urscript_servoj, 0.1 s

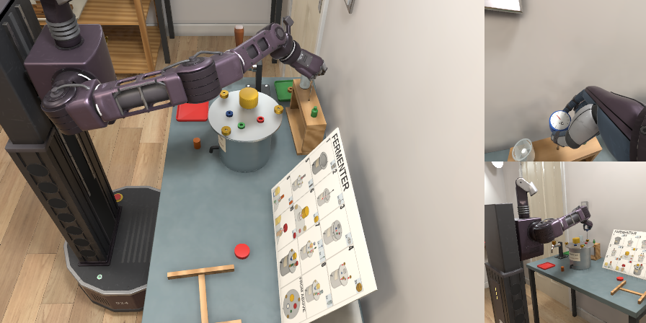R joints 104 2 -107 60 -112 54 -66, 686 99 1004, 29 49 -82, 86 -50 0, 21, tips 12 16 104, 13 61 105, 5 38 53, -9 34 48, -18 34 44. Torso joints 586. Base. Camera 453 -858 1722, 2 65 -76, 100 -2 1
servoj([1.8190, 0.0310, -1.8731, 1.0414, -1.9632, 0.9450, -1.1595])
rq_move(189)
set_thumb([0.012, 0.016, 0.104])
set_index([0.013, 0.061, 0.105])
set_middle([0.005, 0.038, 0.053])
set_ring([-0.009, 0.034, 0.048])
set_little([-0.018, 0.034, 0.044])
set_torso([0.586])
set_base([0.000, 0.000, 0.0000])

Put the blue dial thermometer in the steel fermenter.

servoj([1.9027, 0.0869, -1.7960, 1.0685, -1.8424, 0.9650, -1.3467])
rq_move(237)
set_thumb([0.013, 0.028, 0.102])
set_index([0.014, 0.049, 0.102])
set_ring([-0.009, 0.034, 0.047])
set_base([0.000, 0.000, 0.0006])
